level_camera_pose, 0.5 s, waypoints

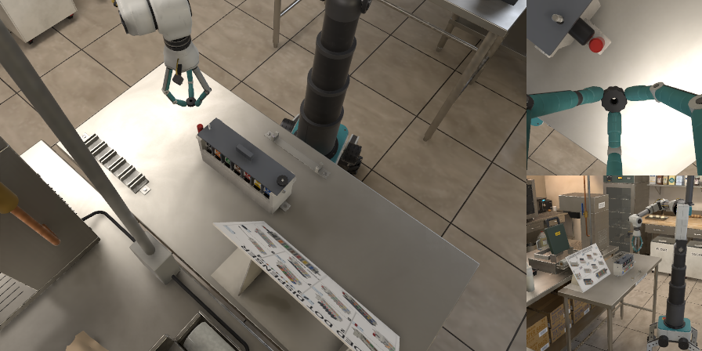R -184 865 705, 0 100 0, -88 0 48, 22, tips 0 -19 199, 16 10 199, -13 8 199. Base. Camera 998, 1 88 48, 100 -1 0
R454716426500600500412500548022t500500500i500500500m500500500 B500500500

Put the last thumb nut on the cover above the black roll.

R461713416500600500413500450007t500507498i491493496m505496498
